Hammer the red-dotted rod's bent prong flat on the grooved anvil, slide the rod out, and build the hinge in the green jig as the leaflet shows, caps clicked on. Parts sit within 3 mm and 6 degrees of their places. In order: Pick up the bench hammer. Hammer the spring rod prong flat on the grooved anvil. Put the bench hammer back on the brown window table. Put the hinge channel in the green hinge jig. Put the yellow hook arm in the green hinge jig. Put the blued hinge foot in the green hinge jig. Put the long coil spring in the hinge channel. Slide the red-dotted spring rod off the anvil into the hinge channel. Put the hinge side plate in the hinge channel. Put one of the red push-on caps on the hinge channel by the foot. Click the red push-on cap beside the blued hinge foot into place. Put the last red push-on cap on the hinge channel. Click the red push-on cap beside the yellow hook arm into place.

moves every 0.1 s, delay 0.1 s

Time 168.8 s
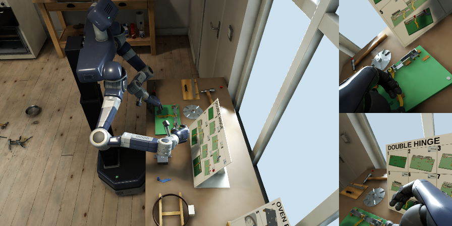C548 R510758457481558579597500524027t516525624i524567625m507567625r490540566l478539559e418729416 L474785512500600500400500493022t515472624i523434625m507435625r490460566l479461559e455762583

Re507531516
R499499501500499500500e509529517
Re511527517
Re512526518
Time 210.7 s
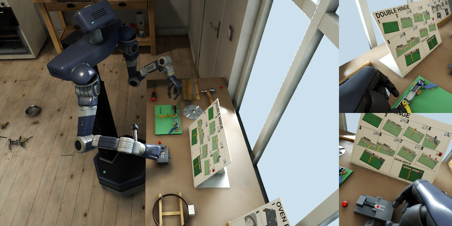C548 R479775429501594534600500498015t515526624i515568625m506544574r490540566l479539559e386762433 L504768532477585452410500543009t515470624i515436625m507456574r490460566l478461560e435775584

R521512518486494500500t500502500i500499500m499500500r499500500 L516492551490501505500e512493531
R517510514489496499500t501506499i501494499m500500499r500500499 L515492551490501505500e513492531
R512508510492497499500t500500501i500502500m500500501r500500501 L515491550490500505500e513490530
R505504505 L515491550490500505500
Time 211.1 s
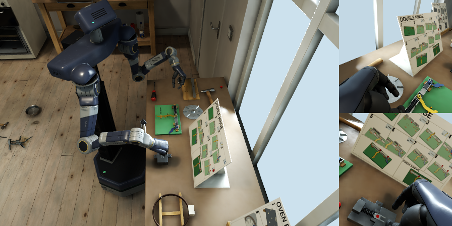C548 R488780435499599516600500506010t515529624i515564625m506544574r490540566l479539559e392761431 L510764554471575440410500544009t515470624i515436625m507456574r490460566l478461560e439772595

L515492550491501505500
R499500500500500500500 L515492548491501505500
L514493544491500504500
Rr500500499 L511494536493500503500
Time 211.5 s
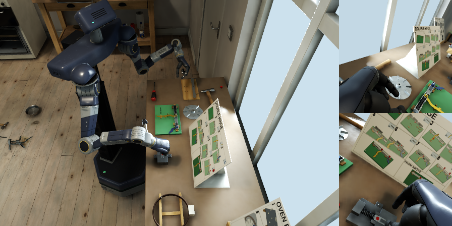C548 R489781436499599514600500507013t515527625i515566625m506544575r490540567l479539559e393761431 L517760576466563430410500544009t515470624i515436625m507456574r490460566l478461560e445767608

L508495526495500503500
R499499500 L504497514
hold
Rt500500499
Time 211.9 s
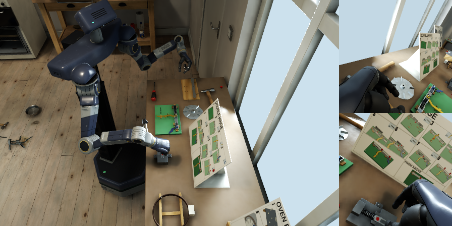C548 R489781436499599514600500507013t515527625i515566625m506544575r490540566l479539559e393761431 L520758585464557426410500544009t515470624i515436625m507456574r490460566l478461560e449762614

L498500499500500500500
hold
hold
R498500500 L499500499
L498500499
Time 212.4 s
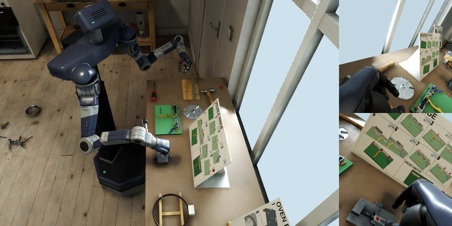C548 R489781436499599514600500507013t515527624i515566625m506544575r490540566l479539559e393761431 L519758585464557426410500544009t515470624i515436625m507456574r490460566l478461560e449762614

L498500499
hold
hold
R499505508
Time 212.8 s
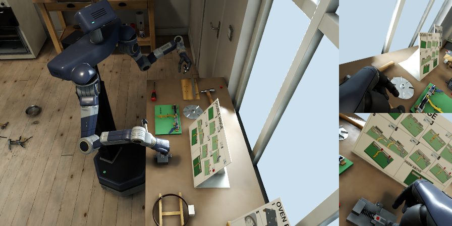C548 R489781436499599514600500507013t515527624i515566625m506544575r490540566l479539559e393761432 L519759585464557426410500544009t515470624i515436625m507456574r490460566l478461560e449763613

R498511517
R498516522499499499500
R498518522
R498519515500499500500
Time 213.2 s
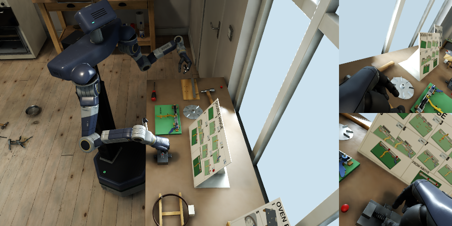C548 R488787443499599513600500508013t515527624i515566625m506544575r490540566l479539559e391764437 L519759585464557426410500544009t515470624i515436625m507456574r490460566l478461560e449763613

R498520507
R498519502
R499516500
R499509500
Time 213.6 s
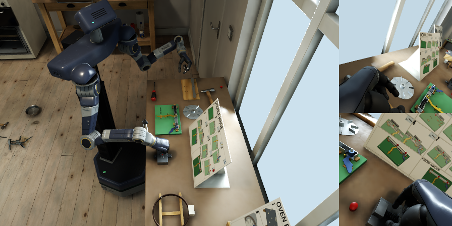C548 R488795447499599514600500508013t515527624i515566625m506544575r490540566l479539559e390768443 L519759585464557426410500544009t515470624i515436625m507456574r490460566l478461560e449763613

R499502500
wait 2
Rt500504500i500497500
hold
Ri500497500
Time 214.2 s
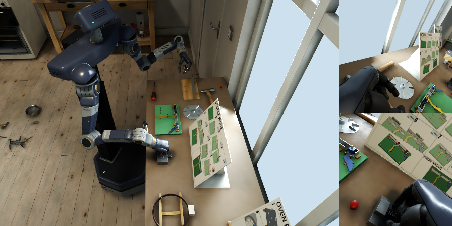C548 R488796447499599514600500508012t515528624i515565625m506544575r490540566l479539559e389769445 L519759585464557426410500544009t515470624i515436625m507456574r490460566l478461560e449763613

Rt500504500i500497500
Ri500497500
Rt500504500i500496500
Rt500504500i500496500
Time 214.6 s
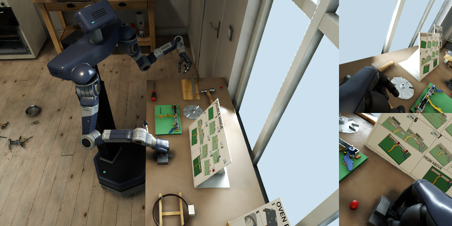C548 R488796447499599514600500508006t515531624i516561625m506544575r490540566l479539559e389769445 L519759585464557426410500544009t515470624i515436625m507456574r490460566l478461560e449763613

Rt500504500i500496500
Rt500504500i500501500
Rt500503499i500497499m500500499
Rt501507498i501493498m500500497r500500498l500500499
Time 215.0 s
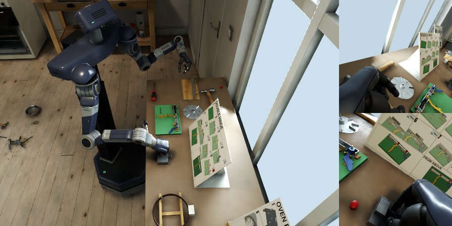C548 R488796447499599514600500508004t515533625i516560625m506544575r490540566l479539559e389769444 L519759585464557426410500544009t515470624i515436625m507456574r490460566l478461560e449763613

Rt501510496i502488496r500500497l501500497
Rt501511496m500500497r500500497
Rm500500497r500500497
Rt501511497m500500497r500500497l500500498
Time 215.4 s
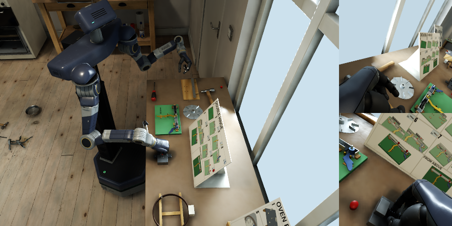C548 R488796447499599514600500508002t515534624i516558625m506544571r490540563l479539557e389769445 L519759585464557426410500544009t515470624i515436625m507456574r490460566l478461560e449763613

Rm500500497l500500498
Rm500500497r500500497l500500498
R499500498m500500497l500501498
R499500495m500500497r500501497l500501498
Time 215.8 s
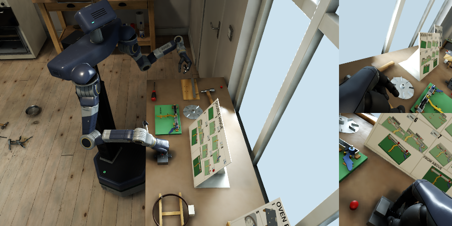C548 R488796447499599514600500508002t515534624i516558625m507544568r490540560l479540554e389769445 L519759585464557426410500544009t515470624i515436625m507456574r490460566l478461560e449763613

R499496495e500496492
R499490497m500500497l500501498
R499489499r499501499
R499494500
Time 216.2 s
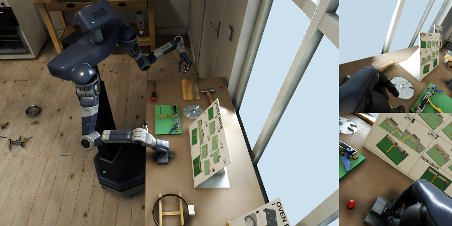C548 R488793445499599514600500508002t515534624i516558625m507544564r490541557l478541552e390767441 L519759585464557426410500544009t515470624i515436625m507456574r490460566l478461560e449763613

hold
Rm500501499r500501499l500501499
hold
R499493500
R499481501
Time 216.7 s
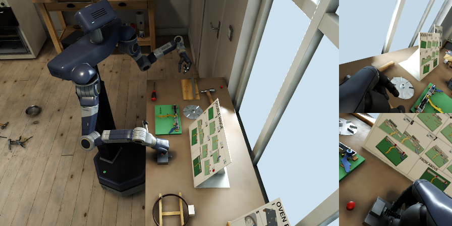C548 R488793445499599514600500508002t515534624i516558625m507545563r490542556l478542551e390767441 L519759585464557426410500544009t515470624i515436625m507456574r490460566l478461560e449763613

R502473508
R506471519
R510478532
R514490543e522497496
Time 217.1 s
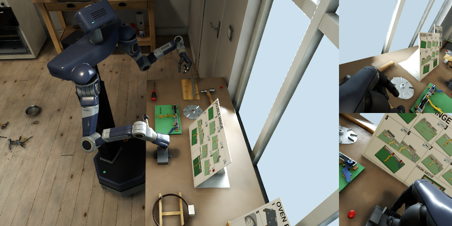C548 R489783449499599514600500508002t515534624i516558625m507545563r490542556l478542551e394765437 L519759585464557426410500544009t515470624i515436625m507456574r490460566l478461560e449763613

R516498549500501500500e524499500
R516499550e527499503
R516499550e530498504
R516500549e532496505
